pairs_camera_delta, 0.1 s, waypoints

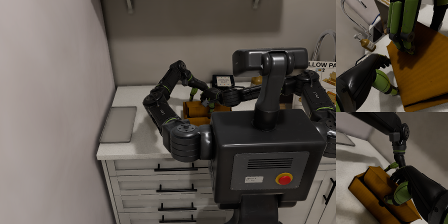R 182 -29 1311, -10 55 83, -35 -80 49, 52, tips 15 12 125, 21 79 125, 4 80 126, -12 80 122, -27 82 109. L 169 -55 1435, 8 81 58, -99 12 -2, 84, tips 14 2 125, 20 -97 125, 4 -97 125, -12 -97 122, -28 -98 106. Base. Camera 1744, -4 -82 -56

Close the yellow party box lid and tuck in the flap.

R: position x=+2 y=+14 z=+3 rotation rx=+3.6 ry=-0.9 rz=+1.0 grip=-18 thumb thumb_x=-2 thumb_y=+7 thumb_z=-1 index index_x=+0 index_y=+0 index_z=+0 middle middle_x=+0 middle_y=+0 middle_z=+0 ring ring_x=+0 ring_y=+0 ring_z=+0 little little_x=+0 little_y=+0 little_z=+0 | L: position x=+0 y=+0 z=+0 rotation rx=+0.1 ry=+0.2 rz=+0.2 grip=-1 thumb thumb_x=+1 thumb_y=+0 thumb_z=+0 index index_x=+1 index_y=+0 index_z=+0 middle middle_x=+0 middle_y=+0 middle_z=+0 little little_x=-1 little_y=+1 little_z=+0 | base forward=+0 left=+0 turn_left=+0.0
